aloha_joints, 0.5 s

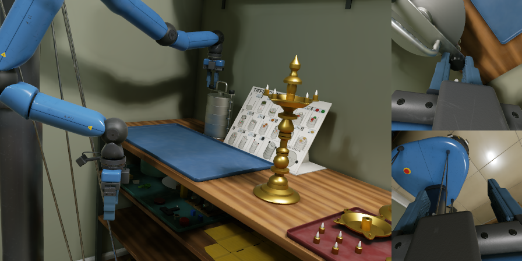R joints 0 -36 111 0 -74 0, 190 -216 815, 0 0 -100, 0 -100 0, 94. L joints 39 56 41 0 -97 -153, 578 621 1081, 0 0 -100, -92 40 0, 23. Torso joints 809. Base. Camera 281 -1242 1308, 12 96 -24, 99 -11 8
[0.681, 0.982, 0.712, -0.001, -1.692, -2.663, 0.25, -0.002, -0.637, 1.934, -0.004, -1.300, 0.004, 1.00, 0.809, 0.000, 0.000, 0.000]

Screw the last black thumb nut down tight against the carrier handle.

[0.680, 0.979, 0.713, 0.000, -1.691, -2.919, 0.41, -0.004, -0.637, 1.934, -0.005, -1.300, 0.006, 1.00, 0.809, 0.000, 0.000, 0.000]
